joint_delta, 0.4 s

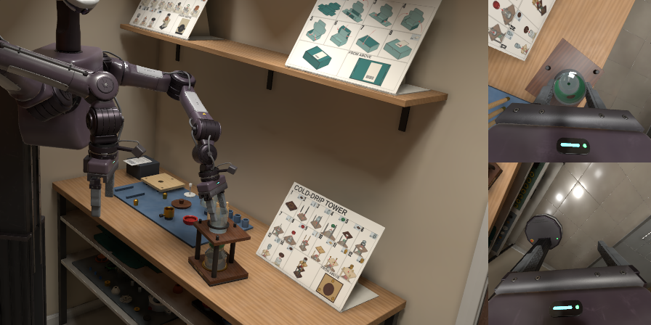R joints 31 129 -30 140 -68 26 125, 268 -396 416, 0 0 -100, 0 -100 0, 110. L joints 80 25 -103 90 -56 -21 124, 539 34 214, 32 -15 -94, -43 -90 0, 58. Torso joints 917. Base. Camera 601 -1652 997, 0 94 -33, 99 3 10

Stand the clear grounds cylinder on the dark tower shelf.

R499499500500500500500500 L491498496493510496493490 B500500500
